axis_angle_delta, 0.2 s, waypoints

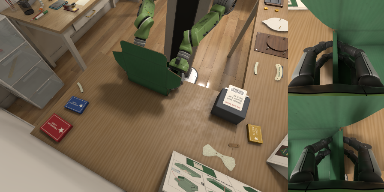R 508 -105 837, 59 -4 -81, -6 -100 0, 21, tips 19 -15 147, 18 21 145, -18 22 146, -18 -22 144. L 520 113 839, 80 -8 -59, -10 -100 0, 3, tips 18 6 145, 18 -13 144, -18 -12 145, -18 8 143. Base. Camera 946 219 1463, -45 -27 -85, -44 90 -6

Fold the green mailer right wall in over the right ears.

right position: 0.1 0.7 -0.2; rotation: -0.57 0.82 0.01 9.5; gripper: 3.9; thumb: 0.0 -1.1 0.0; index: 0.0 0.8 0.1; middle: 0.0 0.7 0.1; ring: 0.0 -1.4 0.3
left position: 0.1 0.1 -0.4; rotation: -0.12 -0.97 0.22 1.1; gripper: 0.0; thumb: 0.0 -2.0 -1.2; index: 0.0 2.5 -1.4; middle: 0.0 2.9 -1.7; ring: 0.0 -2.2 -1.3
base: 0.0 0.0 0.0
